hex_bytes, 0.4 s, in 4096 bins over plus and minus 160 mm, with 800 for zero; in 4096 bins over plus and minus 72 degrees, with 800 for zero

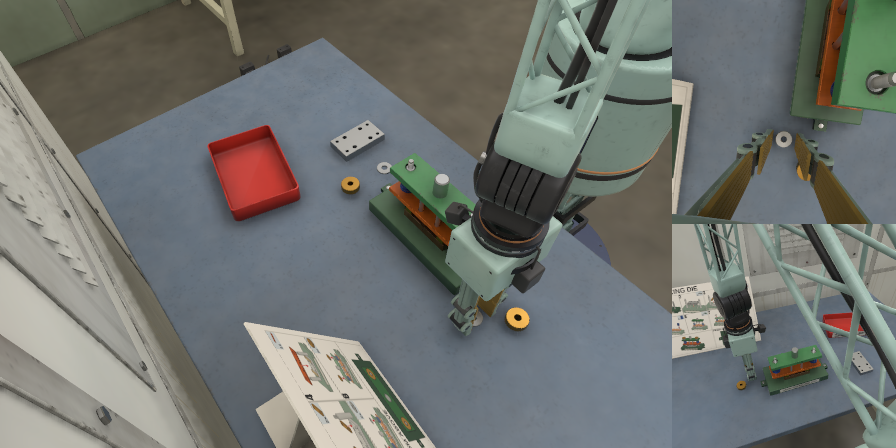R 184 765 366, 0 100 0, 81 0 58, 44. Base. Camera 790, -5 81 59, 100 6 0

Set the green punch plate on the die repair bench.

8048025D9800800800BF0800800800
